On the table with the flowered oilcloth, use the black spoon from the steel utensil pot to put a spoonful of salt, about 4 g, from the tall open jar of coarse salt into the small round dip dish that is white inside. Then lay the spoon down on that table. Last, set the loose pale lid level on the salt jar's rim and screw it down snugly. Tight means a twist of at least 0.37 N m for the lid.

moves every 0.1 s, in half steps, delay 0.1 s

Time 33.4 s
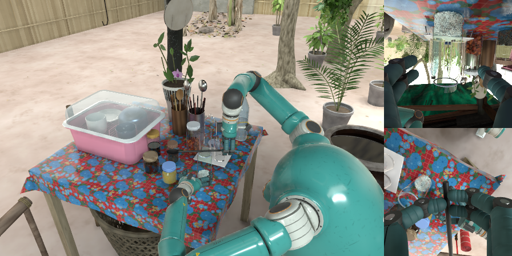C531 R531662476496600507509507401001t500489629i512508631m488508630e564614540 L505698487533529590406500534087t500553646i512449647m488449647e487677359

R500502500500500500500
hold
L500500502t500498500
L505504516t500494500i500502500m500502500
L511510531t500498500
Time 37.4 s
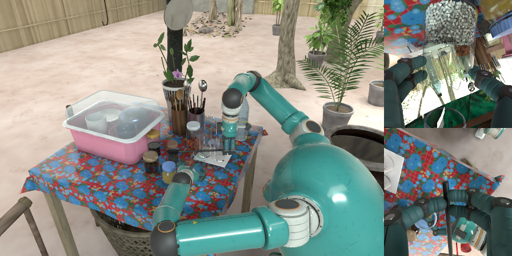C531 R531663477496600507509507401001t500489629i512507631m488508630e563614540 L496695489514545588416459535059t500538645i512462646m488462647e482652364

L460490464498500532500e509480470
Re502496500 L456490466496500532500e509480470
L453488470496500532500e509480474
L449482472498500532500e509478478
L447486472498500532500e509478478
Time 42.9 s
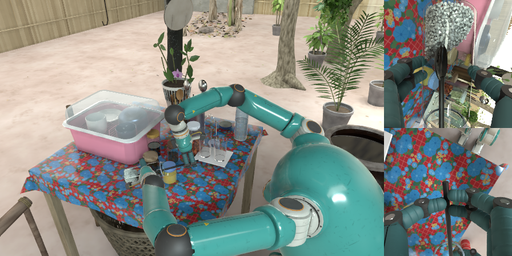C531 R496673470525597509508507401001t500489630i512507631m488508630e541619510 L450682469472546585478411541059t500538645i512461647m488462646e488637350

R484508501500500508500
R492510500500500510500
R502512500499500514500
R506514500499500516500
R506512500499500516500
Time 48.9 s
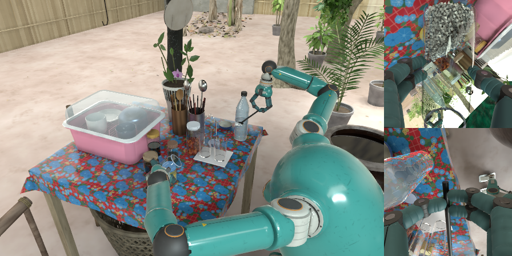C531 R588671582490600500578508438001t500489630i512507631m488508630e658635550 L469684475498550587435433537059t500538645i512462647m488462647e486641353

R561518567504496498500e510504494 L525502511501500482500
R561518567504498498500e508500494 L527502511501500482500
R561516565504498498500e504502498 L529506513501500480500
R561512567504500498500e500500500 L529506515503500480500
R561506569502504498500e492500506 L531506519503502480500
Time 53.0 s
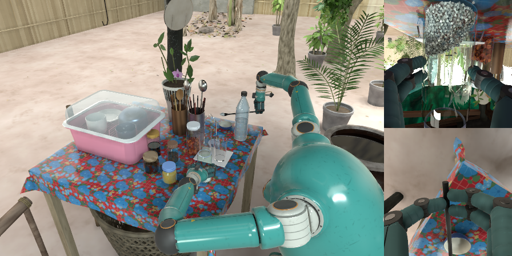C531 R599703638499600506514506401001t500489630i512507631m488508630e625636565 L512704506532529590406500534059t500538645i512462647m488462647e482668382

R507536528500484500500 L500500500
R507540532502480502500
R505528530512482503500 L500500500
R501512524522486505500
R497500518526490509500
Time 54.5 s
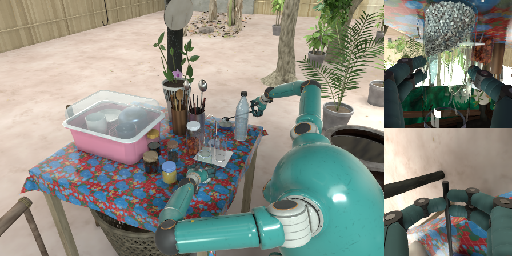C531 R596710655472576559536565433001t500489630i512507631m488508630e640633560 L512704506532529590406500534059t500538645i512462647m488462647e482669382

R495498514529492511500
R492498510525492513500 L500500500
R494498508521492513500
R494498508519492511500
R494498508521492513500
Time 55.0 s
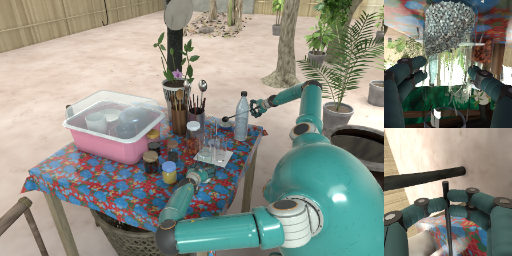C531 R594710658461559571533580451001t500489630i512507631m488508630e641633560 L512704506532529590406500534059t500538645i512462647m488462647e482669382

R494500508525492515500 L500500500
R492498508525492517500
R494498510525490517500
R492498510527490515500
R492498510527490517500 L500500500
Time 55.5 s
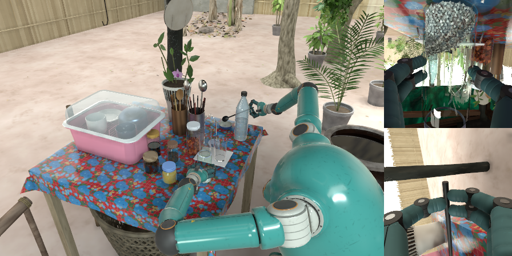C531 R592709661448536578524593473001t500489630i512507631m488508630e637636562 L512705506532529590406500534059t500538645i512462647m488462647e482669382

R492498510527492517500
R492500510525492515500e477544513
R492498508523492515500 L500500500
R496500508521492513500
R494498506519494511500 L500500498
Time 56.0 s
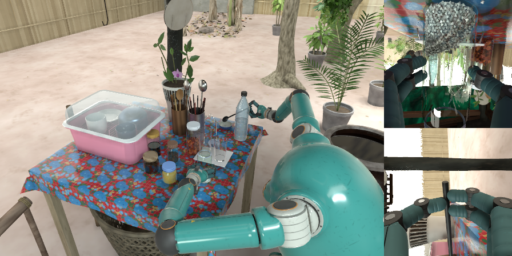C531 R590708663439510578511599496001t500489630i512507631m488508630e630647566 L512705506532529590406500534059t500538645i512462647m488462647e482669382

R494500504514494509500
hold
R500500500502500502500 L502500500
hold
hold
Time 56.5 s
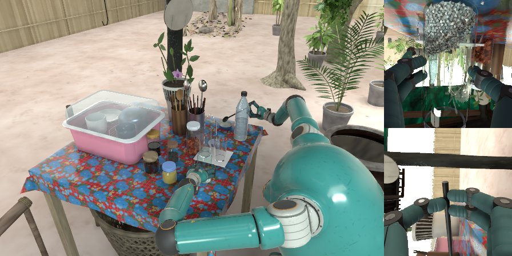C531 R589708664436500577505600505001t500489630i512507631m488508630e627654567 L512705506532529590406500534059t500538645i512462647m488462647e482669381

hold
hold
hold
R500500500
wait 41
R500478498
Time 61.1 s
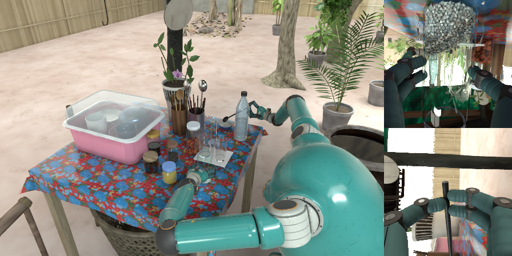C531 R589708664436500577505600505001t500489630i512507631m488508630e627654567 L512705506532529590406500534059t500538645i512462647m488462647e482669382

R502460496496500498500
R501462484488502493500
R501482470477502489500
R500494460469502485500
R500502458467504484500
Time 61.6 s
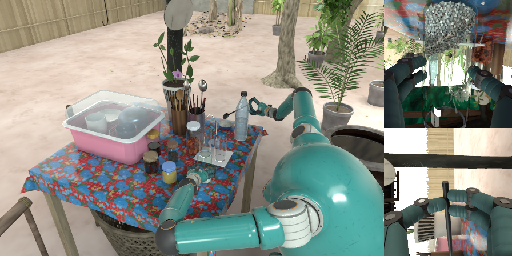C531 R589701661437510577510599496001t500489630i512507631m488508630e634642564 L512705506532529590406500534059t500538645i512462647m488462647e482669382

R500504456467504484500
R498506456467502484500
R498506458467502484500
R498506458467504484500
R496506458467504484500
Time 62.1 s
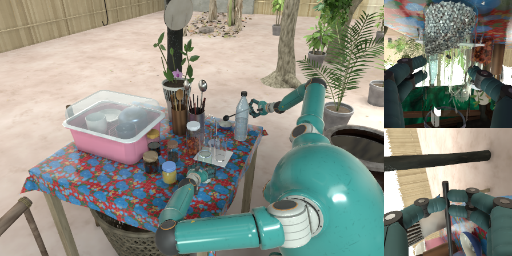C531 R589703648445545570526589463001t500489630i512507631m488508630e646627555 L512705506532529590406500534059t500538645i512462647m488462647e482669382

R496506460467506484500e531492481
R498506464467508484500e535510484
R494508462467506484500e524510491
R492508464469506481500e504502500
R490508466469508481500
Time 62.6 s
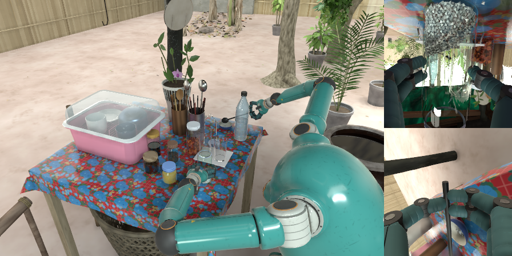C531 R589705638456569557535572440001t500489630i512507630m488508630e651626552 L512705506532529590406500534059t500538645i512462647m488462647e482669381

R491508470469508481500
R491508472469508479500
R491508474471510479500
R491508474471510481500
R493508476473508483500
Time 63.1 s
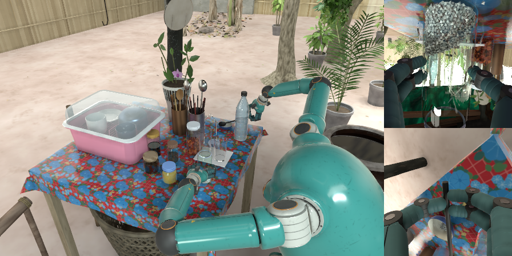C531 R587708629477591536540542419001t500489630i512507630m488508630e645628556 L512705506532529590406500534059t500538645i512462647m488462647e482669382

R493510478475508483500
R493524482479506485500
R493538488485504489500
R498542494492502494500
R500538498
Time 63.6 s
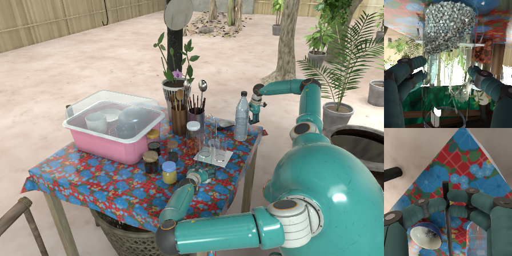C531 R585713624490598519540522411001t500489630i512507630m488508630e638631560 L512705506532529590406500534059t500538645i512462647m488462647e482669382

R500534500 L500500500
R500530500
R500518500
hold
hold
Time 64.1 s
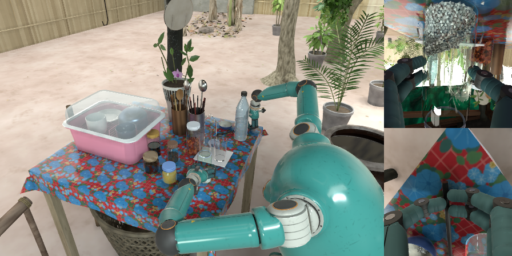C531 R585722624491598518540520410001t500489630i512507630m488508630e635633562 L512705506532529590406500534059t500538645i512462647m488462647e482669382

Rt500516489
hold
hold
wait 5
R500502500
R500508500
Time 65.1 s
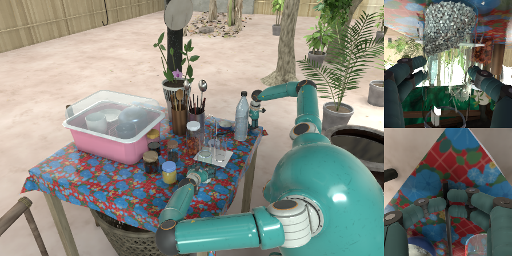C531 R585722624491598518540520410001t500489630i512507630m488508630e635633562 L512705506532529590406500534059t500538645i512462647m488462647e482669382

R500510500
R500512500
R500510500
R500510500
R500508502
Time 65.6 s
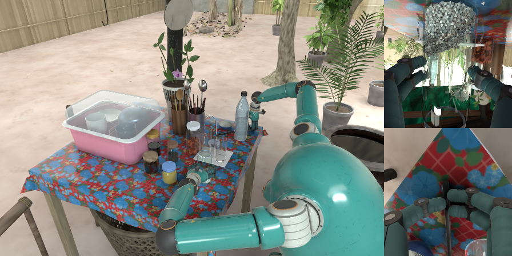C531 R585725624491598518540520410001t500489630i512507631m488507630e634634562 L512705506532529590406500534059t500538645i512462647m488462647e482669382

R500500500
hold
hold
hold
hold
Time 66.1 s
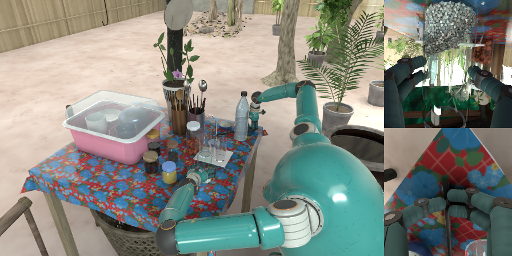C531 R585725624491598518540520410001t500489630i512507631m488507630e634634562 L512705506532529590406500534059t500538645i512462647m488462647e482670382

Rm500487492
hold
Ri500486490m500488492
Rt500508495i500493496m500494497
Rt500499500i500500501m500499500
Rt500498500i500502500m500502500
Rt500497500i500503500m500503500
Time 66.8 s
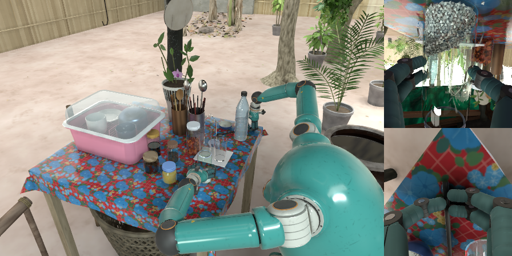C531 R585725624491598518540520410002t500489630i512507631m488508630e634634562 L512705506532529590406500534059t500538645i512462647m488462647e482669382

Rt500496500i500505500m500505500
Rt500492500i500510500m500509500
Rt500494499i500510500
Ri500510500
Rt500499499i500508500
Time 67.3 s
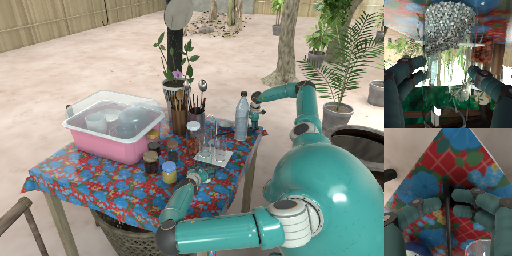C531 R585725624491598518540520410016t500481630i512515630m488515630e634634562 L512705506532529590406500534059t500538645i512462647m488462647e482669382

Rm500502501
hold
Ri500503502
Ri500502502
Ri500501502
hold
Ri500500502
hold
Ri500500502
Ri500500502
hold
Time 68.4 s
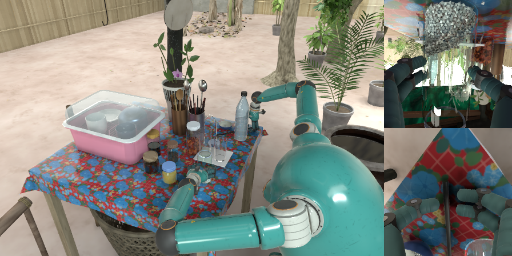C531 R585724624491598518540520410021t500480629i512519630m488518631e634634562 L512705506532529590406500534059t500538645i512462647m488462647e482670382

R498498502i500499502
R498476502
R498450502500500502500
R494430502498496508500i500499499
R488426505495492514500
R480442511491486520500
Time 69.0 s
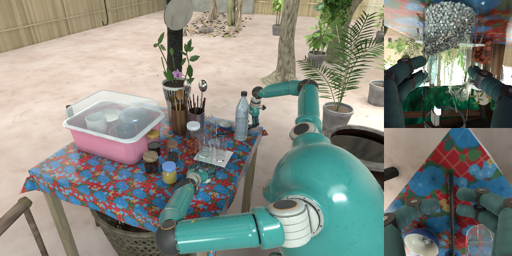C531 R585715624488598518540521411021t500480629i512519632m488518631e637632561 L512705506532529590406500534059t500538645i512462647m488462647e482669382

R477460515491482526500i500500499
R473470515491480528500
R473468515489480529500
R473468515489482531500
R473470515489482531500
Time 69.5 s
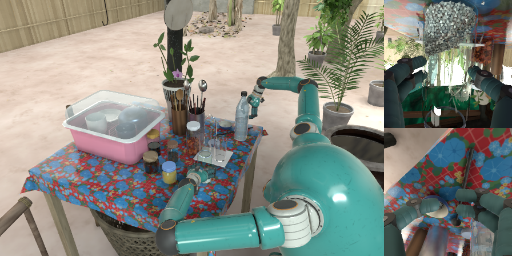C531 R577702628461592503549524416021t500480629i512518631m488518631e634633562 L512705506532529590406500534059t500538645i512462647m488462647e482669382

R471468515491480528500
R467462514493478526500
R462452508495474522500
R460442500499472514500
R457434490504472502500
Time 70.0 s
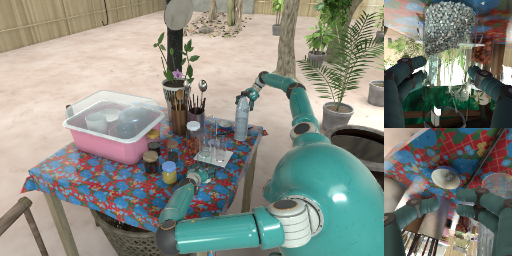C531 R569692631443581488558530425021t500480629i512518631m488518631e623639566 L512705506532529590406500534059t500538645i512462647m488462647e482669382

R457430482512472491500
R461430476515474483500
R465434474517476479500
R467438474517478477500
R467440474517480477500
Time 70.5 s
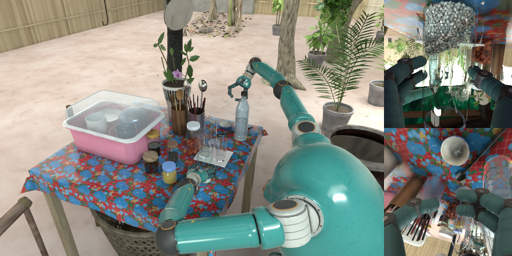C531 R558673626454587483578531445021t500480629i512518631m488518631e608635566 L512705506532529590406500534059t500538645i512462647m488462647e482669382

R467440472517480477500
R467442472519478477500
R464452468519476479500e475460485
R462466464517476479500
R460488456515474479500
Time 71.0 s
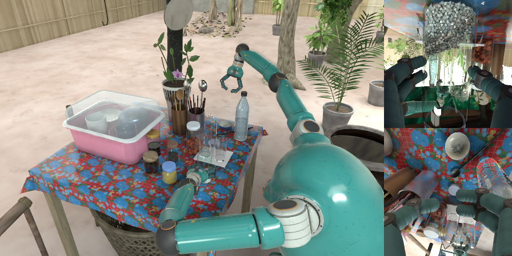C531 R549658618476597492592520468021t500480629i512518631m488518631e600624562 L512705506532529590406500534059t500538645i512462647m488462647e482670382

R460512450513474481500
R459540444509474486500
R459562442507474488500
R463578444504478490500
R468584447502480494500
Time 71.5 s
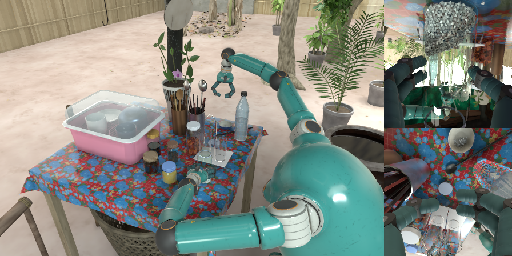C531 R539664604493600500600507493021t500480629i512518631m488518631e602623562 L512705506532529590406500534059t500538645i512462647m488462647e482670382

R472588449500482496500
R472586451500482496500
R472580453500482496500e486512503
R476572457500484496500e484508501
R480560465500488498500
